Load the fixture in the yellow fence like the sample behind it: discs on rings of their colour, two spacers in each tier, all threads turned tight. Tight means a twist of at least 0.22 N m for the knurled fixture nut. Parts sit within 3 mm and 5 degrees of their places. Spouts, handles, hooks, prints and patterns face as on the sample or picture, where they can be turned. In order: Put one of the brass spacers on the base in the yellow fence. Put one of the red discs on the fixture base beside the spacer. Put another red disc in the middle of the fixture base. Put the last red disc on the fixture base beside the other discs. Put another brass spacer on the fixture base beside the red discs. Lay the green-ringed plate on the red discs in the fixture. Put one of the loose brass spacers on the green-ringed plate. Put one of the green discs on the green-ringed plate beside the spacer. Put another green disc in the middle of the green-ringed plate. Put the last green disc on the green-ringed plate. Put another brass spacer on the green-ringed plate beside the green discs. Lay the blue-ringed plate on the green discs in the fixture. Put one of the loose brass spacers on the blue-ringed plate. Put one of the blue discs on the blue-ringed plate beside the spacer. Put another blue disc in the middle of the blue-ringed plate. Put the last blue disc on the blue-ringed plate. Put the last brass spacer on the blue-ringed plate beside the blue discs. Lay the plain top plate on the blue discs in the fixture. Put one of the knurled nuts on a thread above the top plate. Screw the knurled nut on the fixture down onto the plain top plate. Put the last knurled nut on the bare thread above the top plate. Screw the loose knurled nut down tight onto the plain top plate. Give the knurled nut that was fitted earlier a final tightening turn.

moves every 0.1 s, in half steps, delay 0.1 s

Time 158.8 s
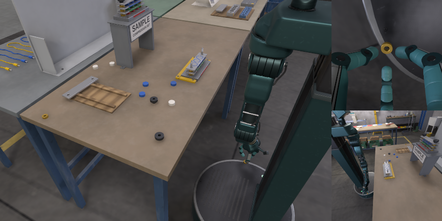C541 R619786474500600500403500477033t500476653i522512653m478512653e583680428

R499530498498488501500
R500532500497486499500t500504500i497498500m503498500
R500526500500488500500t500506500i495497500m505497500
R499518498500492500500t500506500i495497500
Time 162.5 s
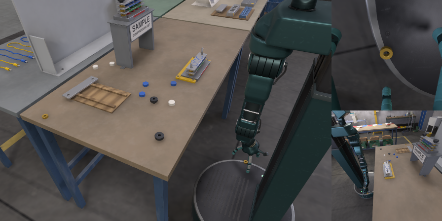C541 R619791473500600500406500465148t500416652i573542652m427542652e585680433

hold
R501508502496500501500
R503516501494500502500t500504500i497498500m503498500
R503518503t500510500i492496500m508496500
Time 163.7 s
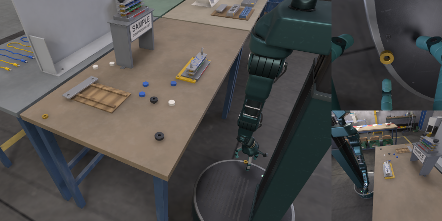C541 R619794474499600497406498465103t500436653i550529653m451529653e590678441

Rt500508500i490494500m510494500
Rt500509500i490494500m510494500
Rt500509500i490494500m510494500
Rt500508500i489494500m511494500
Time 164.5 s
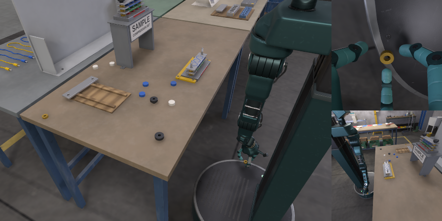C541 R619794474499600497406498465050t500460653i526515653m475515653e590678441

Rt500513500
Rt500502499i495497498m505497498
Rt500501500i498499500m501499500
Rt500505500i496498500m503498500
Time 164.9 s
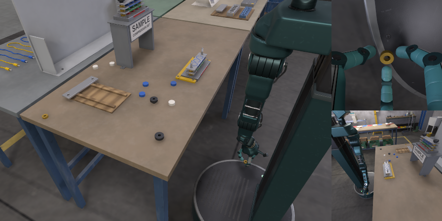C541 R619794474499600497406498465036t500470652i522513652m479512652e590678441

Rt500504500m503498500
Rt500505500i496497500m504498500
Rt500505500i495497500m504497500
Ri495497500m504498500
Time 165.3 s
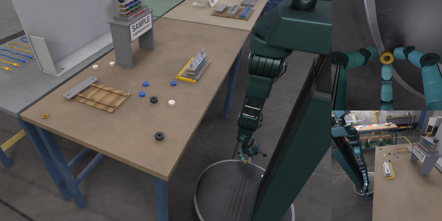C541 R619794474499600497406498465028t500475652i518511653m482510652e590678441

Rt500505500i495497500m504498500
Rt500505500i499499500m501500500
Rt500505500
Rt500505500
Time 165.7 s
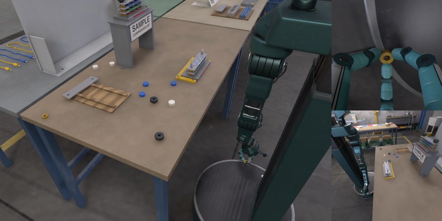C541 R619794474499600497406498465021t500481653i516509653m484509653e590678441

Rt500501499i496498498m503498498
Rt500504498i491495496m508496497
Rt500505497i490494495m509495496
Ri491495496
Rm507496497
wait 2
R500496500
R500490500
R500486500
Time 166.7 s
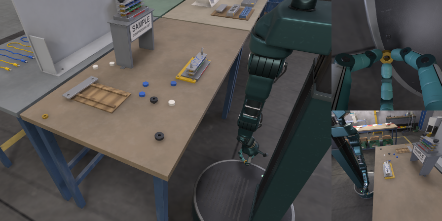C541 R619794474499600497406498465017t500483652i514508652m485508652e589678441

R500486500
R499490498t500501500m503498499
Rt500501500
Rt500500502i501501503m499500503
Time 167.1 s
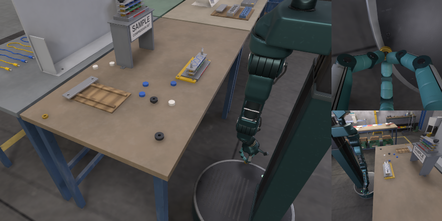C541 R619791474499600497406498465004t500487650i507504649m491505650e587679435

Rt500500502m499500503
Rt500501502m501500502
Rt500504501i497498501m503498501
Rt500505500m504497500
Rt500498500i504502500m496502500
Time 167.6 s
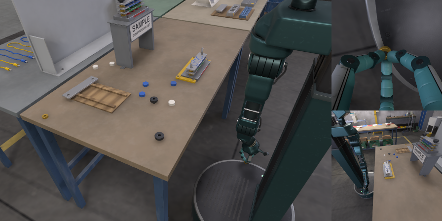C541 R619791473499600497406498465003t500489653i508505652m492505653e586679435

Rt500493500i509505500m491505500
Rt500488499i513508499m487507499
Rt500486499i516509500m484509500
Rt500484500i516509500m485509500
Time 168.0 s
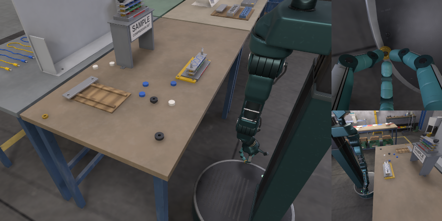C541 R619791473499600497406498465016t500484653i514508652m486508653e586679435

Rt500482500i517510500m483510500
Rt500483501i517510500m483510500
Rt500481500i517510500m482510500
Rt500479500i517510500m483510500
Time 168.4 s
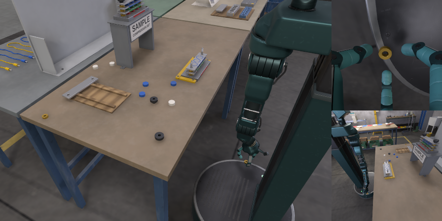C541 R619791474499600497406498465060t500463652i533519652m467519653e586679435

Rt500478500i517510500m483510500
Rt500478500i517510500m483510500
Rt500484500i516510500m484509500
Rt500483499i513507500m484509499
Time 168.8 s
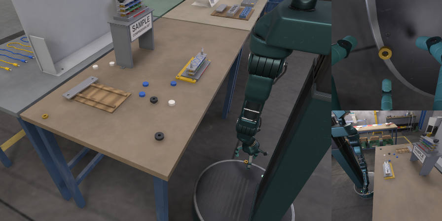C541 R619791474499600497406498465109t500437653i554531653m446531653e586679435

Rt500486500i510506500m486508499
Ri509505500
Rt500495500i507504499
Rt500499500
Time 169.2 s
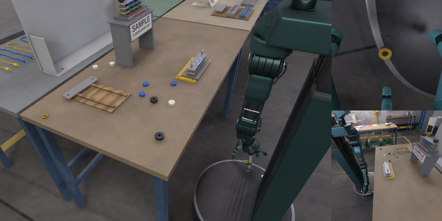C541 R619791473499600497406498465147t500418653i569540653m428542652e586679435

Rt500498500i501501500
Rt500499500
R504508500498500501500
R506516500t500504500i497498500m503498500
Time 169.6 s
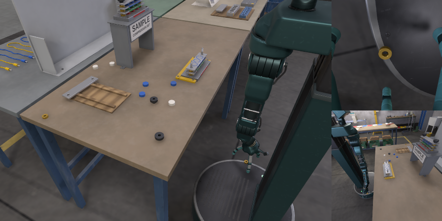C541 R619791473499600497406498465148t500415653i573542652m427542652e586679435

R506518500498500501500t500509500i492496500m508495500
R502514499t500512500i490494500m511494500
Rt500510500i490495500m510494500
R498502501t500508500i491495500m510494500
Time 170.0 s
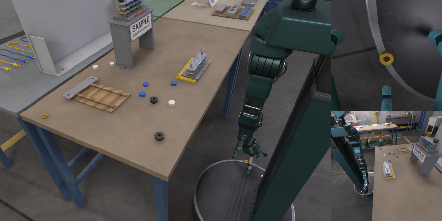C541 R620794473499600496406497465135t500424653i566538653m435538653e591677443

Rt500505500i491495500m510494500
Rt500505500i491495500m510494500
Rt500506500i491495500m510494500
Rt500507500i491495500m510494500
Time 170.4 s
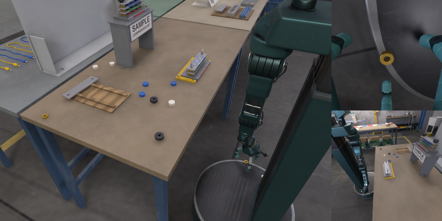C541 R620795474499600496406497465112t500433653i555532653m447531652e591677445

Rt500508500i490494500m510494500
Rt500508500i490494500m510494500
Rt500509500i490494500m510494500
Rt500509500i490494500m510494500
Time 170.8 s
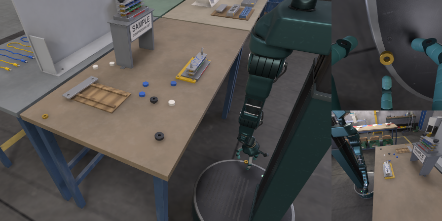C541 R620795474499600496406497465088t500442653i544525653m458524653e591677445

Rt500508500i489494500m511494500
Rt500510500i489494500m511494500
Rt500512500i489494500m511494500
Rt500512500i490494500m510494500
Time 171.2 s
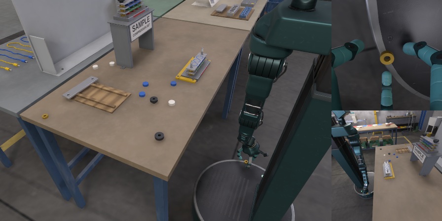C541 R620795474499600496406497465063t500453653i532518653m469518653e591677445

Rt500513500i495497500m505497500
Rt500513500i496497500m505497500
Rt500503499i496498499m503498499
Rt500504498i492495497m509495497
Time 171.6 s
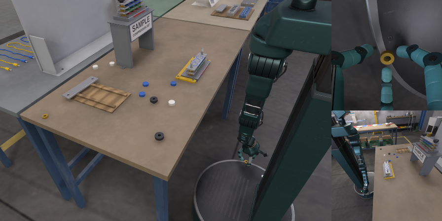C541 R620795474498600496406497465041t500469653i523513653m476514653e591677445

Rt500505500i496498500m503498500
Rt500504500i497498500m503498500
Rt500503500i498499501m502499501
Rt500505500i496498500m503498500
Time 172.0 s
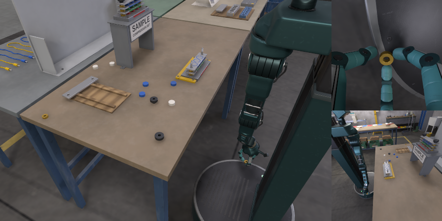C541 R620795473499600496406497465029t500474652i518510652m481511652e591677445

Ri496498500m503498500
Rt500504500i496498500m504498500
Rt500505500i501500500m499500500
Rt500505500
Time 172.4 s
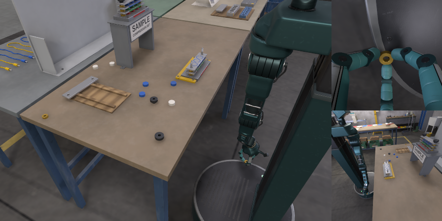C541 R620795474499600496406497465021t500480652i515509653m483510653e591677445

hold
Rt500501499i495497498m504498498
Rt500502498i491495496m507496497
hold
Rt500503498i493496497m506497498
Rt500503499
Ri494497498
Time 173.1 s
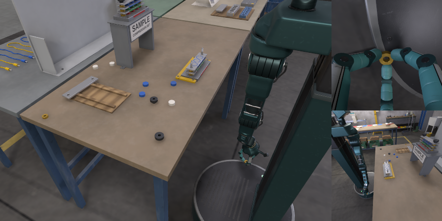C541 R620795474499600496406497465019t500482652i514508652m484509652e591677445

hold
hold
R500498500
R500494500
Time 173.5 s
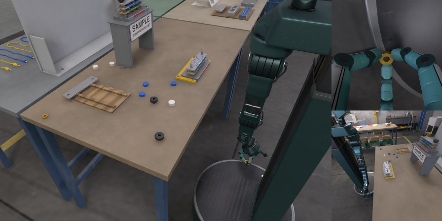C541 R620795474499600496406497465019t500482652i515508653m484509652e591677445

R500490500
R500490500
R500492500
Ri500499500m503498499
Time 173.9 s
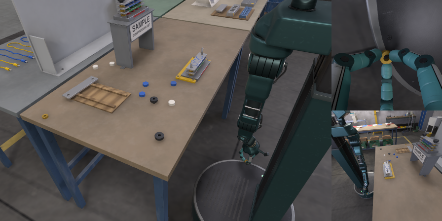C541 R620793474499600496406497465016t500482652i511507652m485509652e589678440

hold
hold
R500504500t500501500m501499500
Rt500499500m500500499
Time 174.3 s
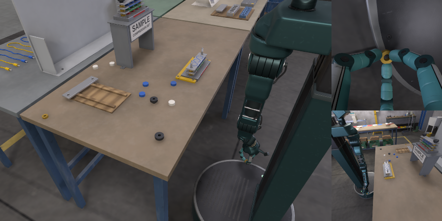C541 R620793474499600496406497465016t500482652i512507652m485509652e588679439

Ri501500500m499501500
R500502500t500498500i502501500m498501500
Rt500498500i503501500m498501500
Rt500497500i503502500m497502500
